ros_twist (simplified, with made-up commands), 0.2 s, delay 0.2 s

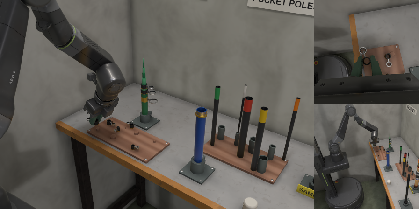R 543 55 68, 10 49 -87, 98 -19 1, 19. Camera -174 -658 691, 74 46 -49, 53 -85 0

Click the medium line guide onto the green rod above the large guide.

twist: {linear: {x: 0.063, y: -0.041, z: 0.154}, angular: {x: -0.04, y: -0.01, z: 1.71}}
gripper: {position: 0.000}
